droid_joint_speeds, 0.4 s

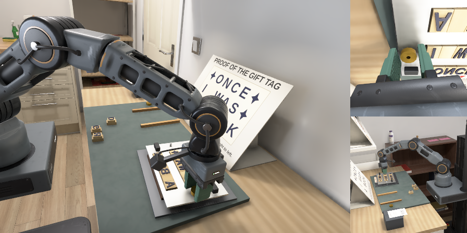R joints 37 48 66 0 66 138, 519 -350 54, -1 0 -100, -9 100 0, 33. Torso joints 458. Base. Camera 303 -653 421, 38 81 -45, 92 -39 8

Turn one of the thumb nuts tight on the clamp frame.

[0.00, 0.01, -0.01, 0.00, 0.01, -2.10, 0.65, 0.000, 0.000, 0.000, 0.000]
